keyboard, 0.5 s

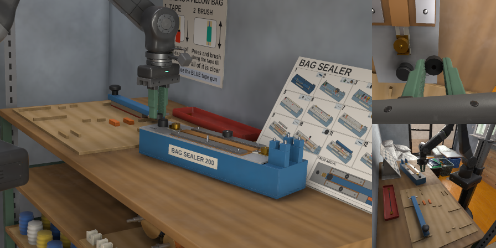R -58 338 1496, 0 100 0, -62 0 -79, 23. Base. Camera 461, 1 24 97, 100 -4 0

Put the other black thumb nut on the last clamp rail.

> d87 r10 s72 q11 x23
